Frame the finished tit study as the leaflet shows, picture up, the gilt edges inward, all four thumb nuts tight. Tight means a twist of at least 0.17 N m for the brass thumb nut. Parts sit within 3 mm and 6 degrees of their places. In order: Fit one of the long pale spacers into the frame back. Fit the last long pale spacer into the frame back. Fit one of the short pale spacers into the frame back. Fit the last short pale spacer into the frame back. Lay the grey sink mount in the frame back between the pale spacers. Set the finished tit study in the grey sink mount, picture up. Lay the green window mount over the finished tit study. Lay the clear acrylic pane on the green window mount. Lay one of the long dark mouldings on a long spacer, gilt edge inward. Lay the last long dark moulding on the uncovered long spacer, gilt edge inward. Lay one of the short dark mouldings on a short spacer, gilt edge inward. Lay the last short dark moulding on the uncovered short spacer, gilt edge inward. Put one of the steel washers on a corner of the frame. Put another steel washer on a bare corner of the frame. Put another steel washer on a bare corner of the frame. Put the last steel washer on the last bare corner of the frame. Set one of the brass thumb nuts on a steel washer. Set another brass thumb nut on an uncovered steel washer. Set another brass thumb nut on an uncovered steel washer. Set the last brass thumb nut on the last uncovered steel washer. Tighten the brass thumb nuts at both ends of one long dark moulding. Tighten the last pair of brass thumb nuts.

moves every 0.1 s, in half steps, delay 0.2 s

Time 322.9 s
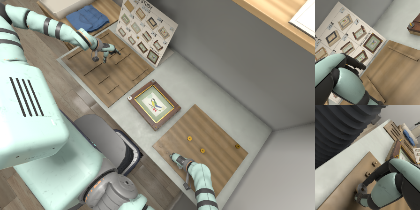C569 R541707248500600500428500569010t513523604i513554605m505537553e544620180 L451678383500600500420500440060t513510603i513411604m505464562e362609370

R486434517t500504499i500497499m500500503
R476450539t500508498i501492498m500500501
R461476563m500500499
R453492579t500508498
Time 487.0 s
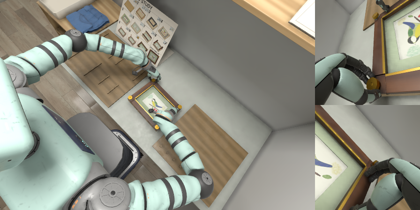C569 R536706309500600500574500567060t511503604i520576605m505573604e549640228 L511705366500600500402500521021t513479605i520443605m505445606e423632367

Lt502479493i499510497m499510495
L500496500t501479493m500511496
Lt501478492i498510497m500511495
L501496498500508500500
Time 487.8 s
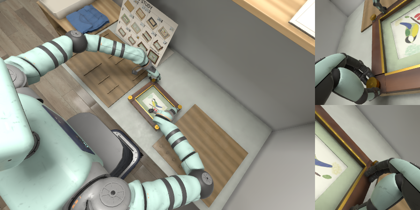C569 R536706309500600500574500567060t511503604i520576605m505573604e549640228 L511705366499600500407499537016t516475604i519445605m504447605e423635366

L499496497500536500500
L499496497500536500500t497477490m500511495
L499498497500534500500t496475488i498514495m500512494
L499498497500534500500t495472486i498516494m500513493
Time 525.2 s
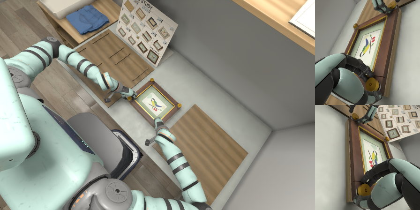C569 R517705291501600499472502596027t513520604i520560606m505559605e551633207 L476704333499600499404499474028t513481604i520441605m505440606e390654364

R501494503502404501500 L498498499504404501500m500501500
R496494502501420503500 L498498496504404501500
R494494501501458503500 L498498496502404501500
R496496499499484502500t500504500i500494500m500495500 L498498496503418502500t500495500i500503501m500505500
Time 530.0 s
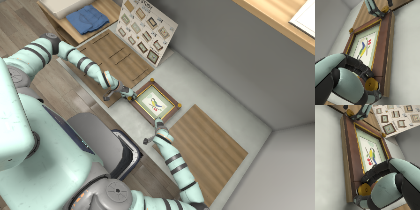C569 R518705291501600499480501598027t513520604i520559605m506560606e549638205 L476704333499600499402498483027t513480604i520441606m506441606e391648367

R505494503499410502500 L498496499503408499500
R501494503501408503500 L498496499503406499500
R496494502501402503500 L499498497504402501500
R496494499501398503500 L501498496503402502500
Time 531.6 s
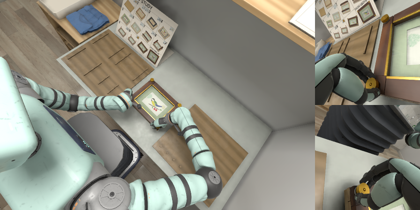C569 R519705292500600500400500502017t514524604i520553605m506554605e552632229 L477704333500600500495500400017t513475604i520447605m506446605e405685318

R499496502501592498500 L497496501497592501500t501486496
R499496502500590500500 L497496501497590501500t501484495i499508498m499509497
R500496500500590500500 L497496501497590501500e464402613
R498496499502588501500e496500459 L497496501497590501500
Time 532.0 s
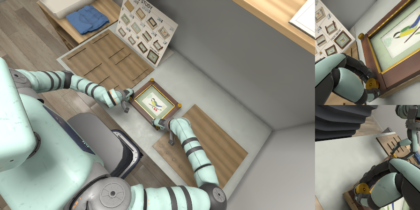C569 R519705292501600499422501563017t513524604i520553605m506554605e553629216 L477704333500600501436501423017t513476604i520447605m506446605e396670349

R496496499502588501500e483544446 L496496502498590499500
R496496499500592500500 L497496501498592499500
R497496501501594498500 L497496501497594501500
R500496500502594497500 L497496501497594501500
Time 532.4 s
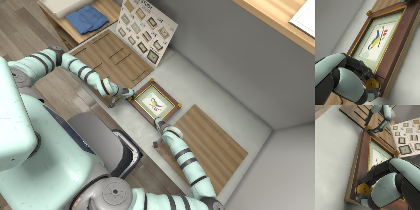C569 R518705292499600498487501599016t512525604i520552605m506555605e550635206 L476705332499600501401499490016t513476604i521447605m505446605e390651366

R500496500502596497500 L497496501498592499500e537402539
R500496500501594498500 L497496501498590499500
R500496500499592497500 L499496504498588499500e561426516
R498494499498590496500 L501496506500586500500
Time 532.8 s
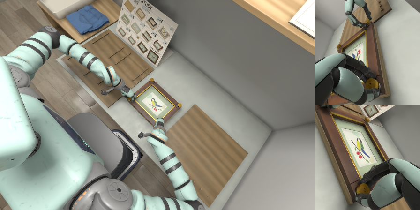C569 R518705292498600500555501584017t512524604i520552605m506555605e541654204 L476705333499600501417499556016t512475604i521447605m505445606e396631374

R498494499498590496500 L501496503500590500500
R498496499499592497500 L500496500497594501500
R500496500499592497500 L501496498497592501500
R498496499497578498500e332580562 L501496498498578499500
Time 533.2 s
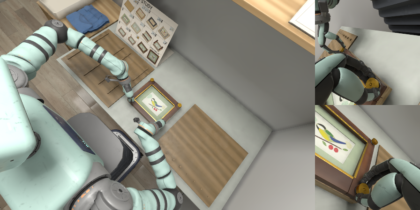C569 R518705292499600501592501538017t513524604i520552605m506555605e521676213 L476705333500600500462499593016t513475604i521447606m505445606e406630373

R496496495496542499500 L501496498500544500500
R494496494497512498500 Li498509497
R498496496497502498500t503515496
hold
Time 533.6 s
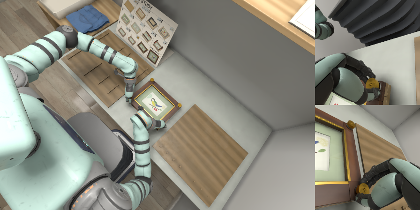C569 R518705292499600501600501503017t512525604i520552605m506555605e499686220 L476705333500600500497500600016t514475604i521447606m505446606e414632370

hold
R498496496498496499500t501509497i499496499m500495498 L499496497501498498500t499491498i499505499m500505498
R498498496498494499500t499501500i500499500m500499500e502500497 L499496497501496498500t500498500i500501500m500501500
R498498496500490500500t499499500i500501500m500501500e507500493 L501496498500490500500t500501500i500499500m500499500
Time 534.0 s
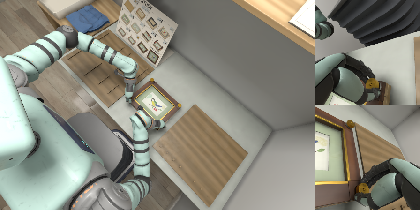C569 R518705292500600499600500504017t514524604i521553605m506555605e499686221 L476704333500600500496500600017t513476604i520447606m505446606e413632371

R499496497500478500500t499498500m500502500e528492483 L501498498500480500500t500501500i500498500m500498500
R498496499500448500500t499498500i500502500m500502500 L499498497500448500500t500502500i500498500m500498500
R498498499500418500500t499498500i500502500m500503500 L499498497500418500500t500502500i500498500m500498500
R501500496499406502500t499498500 L499498497500406500500t500502500i500497500m500497500e453470517
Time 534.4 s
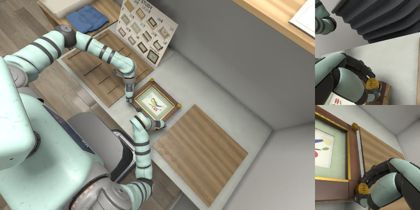C569 R518705292501600500595499532022t513522604i521555605m506557606e508683216 L476705333500600500468499595022t513478605i521444606m505443606e409632372

R501498496501404503500 L498498499501404498500
R499496497501408503500t500499500i500502500 L497496498500410500500i500497500e462494506
R499496497499414502500 L497494493498418499500
R498496496499412502500t500499500i499502500 L498498496499414497500i499499500
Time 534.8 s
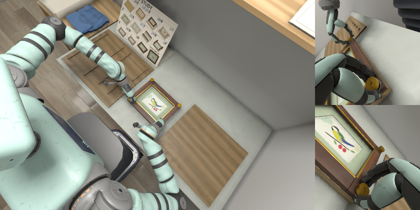C569 R518705292502600500552500585025t513520604i521557605m506559606e535662205 L476705333498600500415498552026t513480605i521441606m505441606e400627375

R497496498499406504500 L498498499501406498500m500500499
R498496499499402504500 L499496502501400498500
R501498498501400503500 L502496501502400497500t499501500
R503496499501402503500 L502498501504400498500
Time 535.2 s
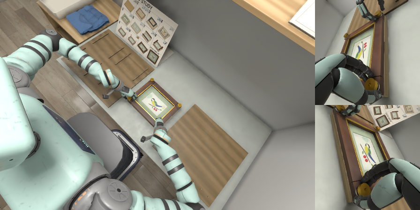C569 R518705291501600499483501599027t512520604i520559605m506559606e547642203 L476705333499600499401498485027t513480605i520440606m505441605e391644369

R506496499501406503500 L500498500503402499500
R504494501499406502500 L498496499503402499500
R501494503499404502500 L497498498504402501500
R496494502501400503500 L498498496504402501500
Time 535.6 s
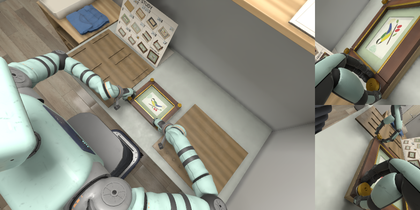C569 R519705291502600500429502570027t512520604i520559605m506559606e553629214 L477704333500600498430499428027t512480605i520440606m505441605e396665355

R494496501501400503500 L499496497504402501500
R497496501499416502500t500505500i500495500m500494500 L499498497503416502500t500495500i500507499m500504500
R497496501499446502500 L495500497503448502500e535534382
R497496501499474502500t500505500i500495500m500494500 L495500497503474502500t500495500i500506500m500504500
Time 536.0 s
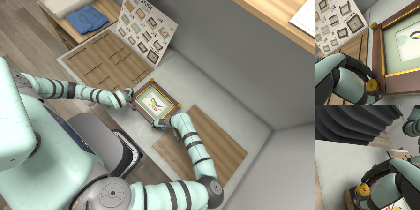C569 R519705291500600501400500503022t513522604i520557605m506557606e552633226 L477704333500600498497498400023t512479605i520444605m505442605e405684323

R496496499498492499500t500504500i500495500m500499499 Lt501500500i500499500m500505500
Rt500505498i500498499m500497498 Lt500497499i500501499m500501499
Rt501511496i499496498m499494497 L496498499t501491497i499505498m500503498
Rt501512497 Lt501488497i499506498m500504498
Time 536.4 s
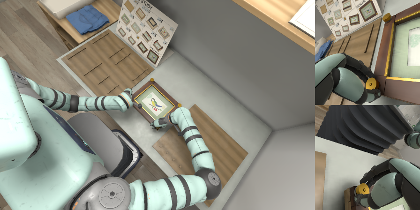C569 R519705291500600500400500496018t513523604i520553605m506555605e552633229 L477705333500600500504500400020t513477604i520445605m505444605e407686314

R497496501500516500500t501511497 L497496501500518500500e486496524
R496496502500554500500m500494498 L497496501500554500500i499506499m500505499
R496496502500582500500i500496499 L497496501501582498500t500489497
R499496502500590500500t500510497e506482440 L497496501498592499500t500487496i499507498m500506498
R499496502500592500500t500512497i499495499m500493498 L497496501497594501500t501486495i499508497m500507497
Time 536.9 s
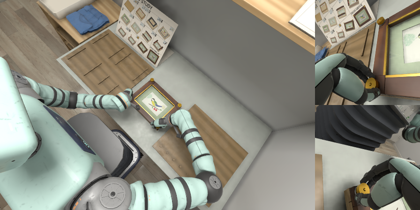C569 R519705291500600500405500531017t513524604i520553605m505555605e553632222 L477705333500600501469501405017t513475604i520446605m505445605e400681332

R500496500501592498500t500513496i499494498 L497496501497594501500
R498496499501592498500t500515495i499493498m499492497 L497496501497592501500i499507498
R496496499502588501500m499491497e486534452 L497494501497592501500t500486496
R497496501502588501500 L499494502498592499500
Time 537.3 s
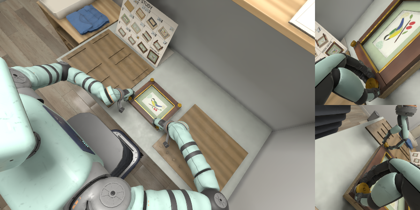C569 R519705292501600499447502585017t513525604i520553605m506555605e553628212 L476705333499600501415500447017t514475604i520446605m506445605e392662358

R500496500501592498500i499495499 L499494502498592499500
R500496500501594498500 L497496501497592501500
R500496500501594498500 L498496499497594501500e535400542
R500496500502594497500 L500494500498594499500
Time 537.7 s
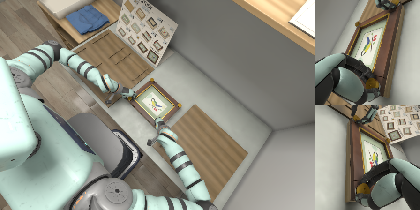C569 R518705292499600499503501600016t512525604i520553605m505555606e547643204 L476705333499600501400499504017t513475604i520446605m506445605e390644370

R500496500501592496500 L501494503498588499500e556424520
R499496497499590497500 L501494503498586499500
R498496499498590499500 L502494501498590499500
R498496499497592498500 L501494498497592501500
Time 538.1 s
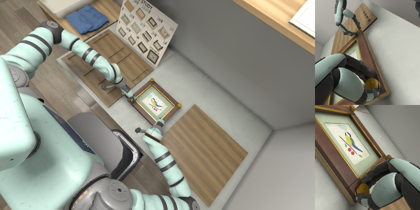C569 R519705292499600501573500569016t513525604i520553605m505555606e535663208 L476705333500600501431499573017t513475604i520446605m506445605e401629374

R498496499497592498500 L501494498497594501500
R497496498497580498500e331586561 L501494498498582499500
R496498495497546498500 L501496496500548500500
L501496496
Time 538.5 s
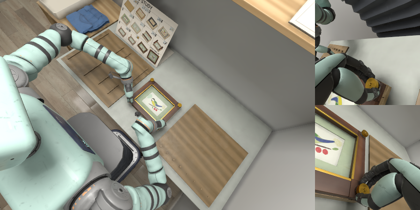C569 R519704292499600501599501516016t512525604i520552605m505555606e505685219 L476705333500600500484500599017t513475604i520446605m506445605e411633371

R498496496497502498500
hold
hold
R498498496500498500500t501509498i499496499m500494498 L499496497500498500500t500491498i499505499m500504499
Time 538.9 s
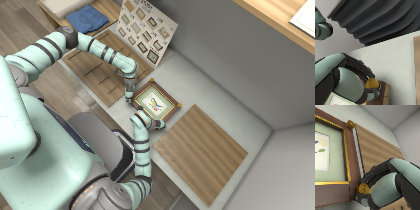C569 R519705292500600500600500502016t512525604i520553605m505555606e500686221 L476705333500600500497500600017t513475604i520446605m506445605e413633370

R499498494500494500500t500502500i500499500m500498500e502500494 L499496497500496500500t500498500i500501500m500501500
R499498494499488502500t500499500i500501500m500501500e507498490 L501496496500490500500t500501500i500499500m500499500
R498498496499478502500t499499500i500501500m500502500 L501496498500478500500t500501500i500498500m500499500
R499498497500446500500t499498500i500502500m500502500 L501496498500448500500t500501500i500498500m500498500
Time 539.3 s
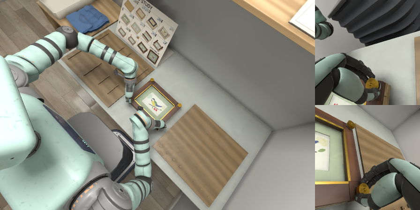C569 R519705292500600500600500505018t513524604i520553606m505555606e500686220 L476705333500600500495500600019t513476605i520446605m506444605e413633371

R499498497500416500500t499498500i500502500m500503500 L499498497501416498500t500502500i500497500m500497500
R501498496499404502500t500497500i500503500 L498498499501404498500e448472516
R501498496499402502500 L497498501500404500500m500499500
R499496497499406502500t500499500i500502500m500501500 L498496496498410499500t500502500e459500504
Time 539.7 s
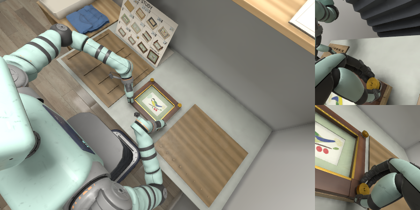C569 R518705292501600500582499557024t512521604i520557606m505559606e526671209 L477705333499600501443499582024t513479605i520442605m506441605e403629374

R499496497499412502500m500500499 L497496493498416499500i500499500
R498496499501410503500 L498498496501412498500e442584479
R498496499499404504500 L498498499501404498500
R499496497499400502500t500499500 L499496502502400497500
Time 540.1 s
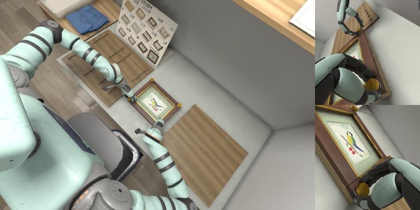C569 R518705292501600500527500596026t512520604i520558606m505559605e543650202 L476705332498600500404498529026t513480605i520441605m506441605e394637372

R501496498501402503500 L500496500502400497500
R504496501501418503500t500505500i500494500m500495500 L500496500504416498500t500494500i500505500m500505500
R503494502502450501500 L500496500504448498500
R502494501502476501500i499494500m500495500 L500498500503474499500i500505500m500505500
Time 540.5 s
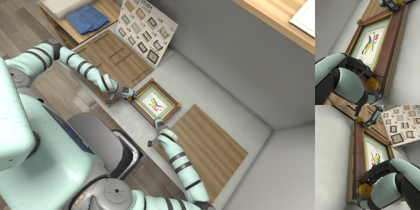C569 R518705291501600500465501594027t512520604i520558606m505559605e552632208 L476704333499600499406499466026t513480605i520441605m506441605e391655363

Rt501500500i499498500m500499500 Lt500499500i500502500m500501500
Rt501506499i499495499m500497499 Lt501492498i499503499m500502499
Rt501512496i499492497m500495497 Lt501486496i499505498m499505498
Rt501516495i499490497m500492497 Lt502482494i499508497m499508496
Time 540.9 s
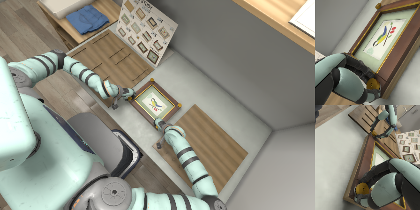C569 R519705292500600501450500587020t513523605i520555606m505555606e553629210 L477704333500600500413500450020t513478605i520445606m506445606e392659360

Ri498490497m500493497 L497496501t502484495m499507497
Rt501515495i498489497m500492497 Lt502483495m500507498
Lt502486496i498507498m500506498
Lt502489497i498506499m500505499
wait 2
R498498496497538501500 L498498499500538500500
R498498499497576501500 L498500499500576500500
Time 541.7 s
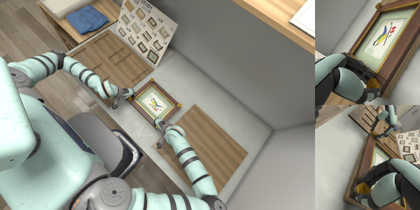C569 R519705291500600500450500587017t512525604i521554606m505554605e553629210 L476704333500600500413500451017t513476605i520445606m505446605e392659360

R498496499500590500500 L497498498500590500500t500487496i499507498m500505498e493414551
R499496497501592498500t504515496 L497498498498592499500t500485496i499508498
R501496498502592497500 L498498499497592501500t500484495i499509497m500507497
R501496498502592497500 L499498497497590501500
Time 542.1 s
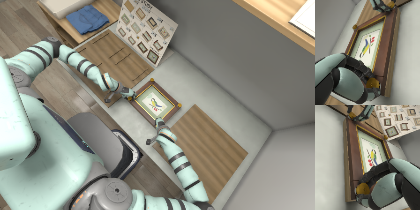C569 R519705292499600499509502600017t510525604i521553606m505554605e547643203 L476705333500600501401500511017t514475604i520446606m505446605e391642370

R501496498501590498500 L498498499497586501500t498485495
R498496499501588498500t506516495 L499496502500584500500
R498496499499588497500 L501496503500584500500
R498496499499590497500 L500496500498590499500t495486495
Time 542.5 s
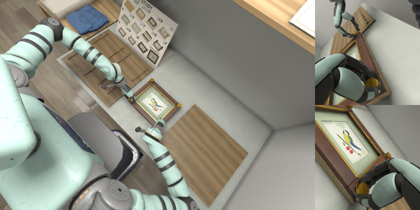C569 R519705292499600500569501572016t511524604i521553606m505554605e535662207 L476705333500600501428499569015t517474604i520446605m504446605e402626375

R500496500499592497500 L499496497497592501500
R499496502499590497500 L499496497499590502500t494486495
R498496499499562497500 L499496497500562500500
R498496496
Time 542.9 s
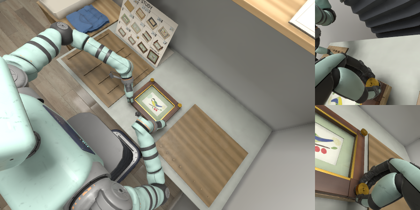C569 R519705292499600501599501514016t510524604i521552606m505553605e507684218 L476705333500600500486500599015t517474604i520446605m504446605e412631371

R498496496499506497500 L499496497502506501500t493486495
Rt508517495m499494498
hold
hold
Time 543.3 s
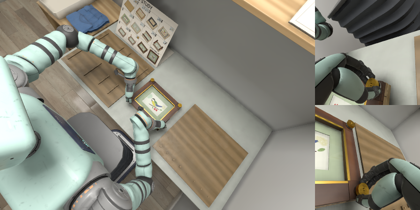C569 R519705292500600500600500503016t510524604i521552606m505554605e501686220 L477705333500600500497500600015t516474604i520446605m504446605e414632371

Lt492486495i499507498
hold
hold
hold
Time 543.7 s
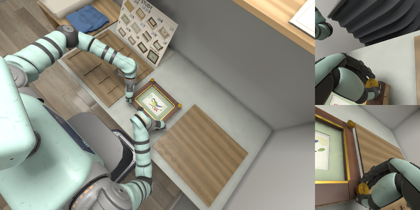C569 R519705292500600500600500503016t511524604i521553606m505554605e501686220 L476705333500600500497500600015t514475604i520447605m504446605e414632371

hold
R501498496500498500500t505509498i499495498m500496499 Lt496492497i499503499m501504498
R501498496500496500500t500501500i500499500m500499500e498500496 L499494497t500499500i500501500m500501500
R499498497500490500500t500499500i500501500m500501500e502500494 Lt500501500i500499500m500499500
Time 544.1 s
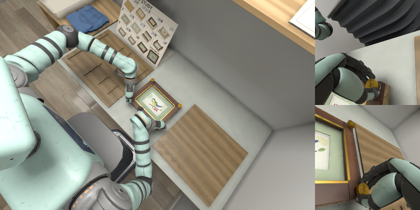C569 R519705291500600500600500504017t511524604i521553606m505553605e501686220 L476705333500600500497500600016t514475604i520447605m505445605e414632371

R499498497500480500500t500499500i500502500m500502500 L499494497t500501500i500498500m500499500
R499498497500450500500t500498500i499502500m500503500 L499484497t499502500i500497500m500498500
R499498497500420500500t500497500i500502500m500503500 L500474500500494500500t500499500i500499500m500501500
R501498498499406502500t500496500i500503500m500504500 L506478506500468500500t500504500i500495500m500496500
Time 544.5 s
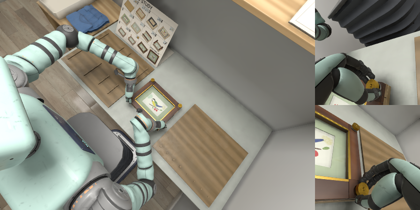C569 R519705291501600500595499532022t511522604i521556606m505556605e510683215 L476702333500600500497500600021t514477605i520445605m505444605e414631371

R499496497501404503500t500498500m500502500 L512486510500440500500t499510500i500490500m500490500e468484512
R499494497501402503500t501499500i499504500 L515494517500422500500t499516500i500485500m500484500e462480513
R498494499501402503500t501500500i499502499 L514496519500414500500t499517500i500483500m500483500e466474511
R498496499501402503500m501500500 L517498518501410498500m501489500e479464510
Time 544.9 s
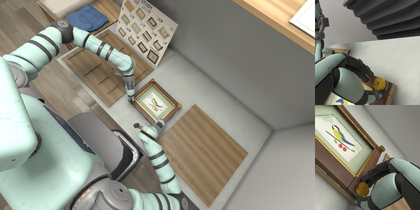C569 R519705291501600499557500582027t511519604i521559606m505559605e537660204 L479700335499600500459499591038t513486605i520435605m505435606e408627373

R499496497501402503500t501500500 L518498519501412498500
R501496498501408503500 L516498515498418499500t500503500e489484505
R501494498499414504500i500499500 L515496510499422497500e472538498
R500496500499412504500 L516498513501420498500e467570492
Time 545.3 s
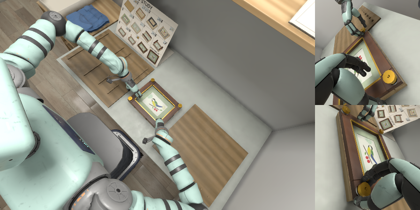C569 R519705291501600499480501598028t512519604i520560605m505559605e548640203 L483701339498600500409498541061t513498605i520424605m506424606e405620375

R502494501501412503500 L517498518502416497500
R501492503502434501500 L518498519502414497500
R498494503502468501500 L518496519502412497500
L518498517503410499500
